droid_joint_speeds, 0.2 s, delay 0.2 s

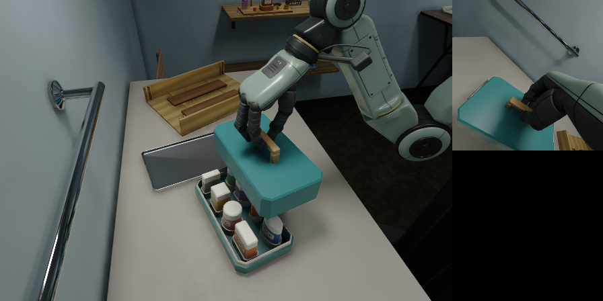R joints 18 20 123 19 -109 -19, 587 -79 198, -1 0 -100, 97 23 -1, 10, tips 19 41 148, 31 70 150, 7 71 149, -13 51 67. Torso joints 634. Base. Camera 739 336 553, -13 -73 -67, -99 17 0

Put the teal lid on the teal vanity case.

[-0.21, 0.09, -0.28, -0.10, 0.21, 0.02, 1.00, 0.000, 0.000, 0.000, 0.000, 0.000, 0.000, 0.000, 0.000, 0.000, 0.000, 0.000, 0.000, 0.000, 0.000, 0.000, 0.00]
